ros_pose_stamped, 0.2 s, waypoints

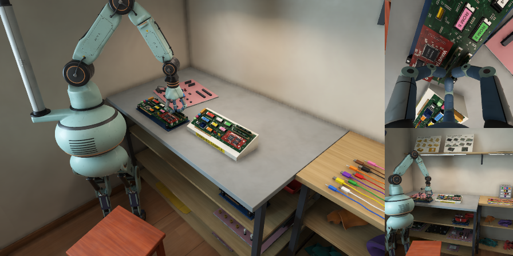R -14 -428 57, 0 1 -100, 58 -81 0, 13, tips 0 -15 132, 12 7 133, -12 7 133. Base. Camera -1304 -469 805, 83 -2 -55, -7 -100 -6
pose: {position: {x: -0.0136, y: -0.4280, z: 0.0575}, orientation: {x: -0.952, y: -0.306, z: -0.001, w: 0.003}}
gripper: {position: 0.0130}
thumb: {thumb_x: 0.0000, thumb_y: -0.0147, thumb_z: 0.1324}
index: {index_x: 0.0124, index_y: 0.0073, index_z: 0.1327}
middle: {middle_x: -0.0122, middle_y: 0.0074, middle_z: 0.1325}
base: {forward: 0.0000, left: 0.0000, turn_left: 0.000}

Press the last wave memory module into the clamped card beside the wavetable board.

pose: {position: {x: -0.0136, y: -0.4279, z: 0.0573}, orientation: {x: -0.952, y: -0.306, z: -0.005, w: -0.002}}
gripper: {position: 0.0061}
thumb: {thumb_x: 0.0000, thumb_y: -0.0097, thumb_z: 0.1324}
index: {index_x: 0.0084, index_y: 0.0044, index_z: 0.1327}
middle: {middle_x: -0.0082, middle_y: 0.0044, middle_z: 0.1325}
base: {forward: 0.0004, left: -0.0005, turn_left: 0.000}
